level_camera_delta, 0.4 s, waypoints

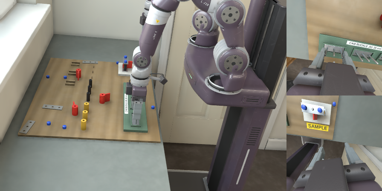R 86 614 1557, 0 100 -1, -38 1 92, 68. L 47 696 1032, 0 100 1, -6 -1 100, 57. Base. Camera 759, 5 52 85, 99 -11 0

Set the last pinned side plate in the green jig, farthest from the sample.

R500500500 L500501500501500500511 B500500500
